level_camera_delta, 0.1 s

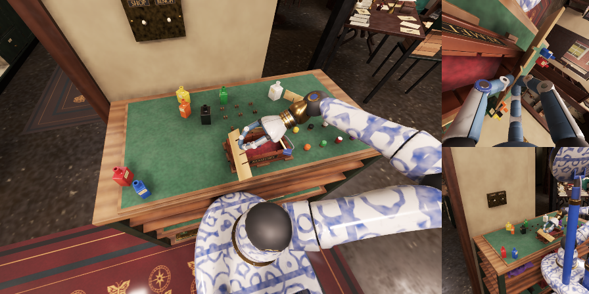R 76 485 349, -80 57 -18, -56 -82 -13, 2, tips 0 -11 147, 7 5 146, -6 4 146. Base. Head -15 55. Camera 577, 0 82 57, 100 0 0

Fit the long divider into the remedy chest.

R500500500500500500554t500543460i457474439m542474438 B500500500
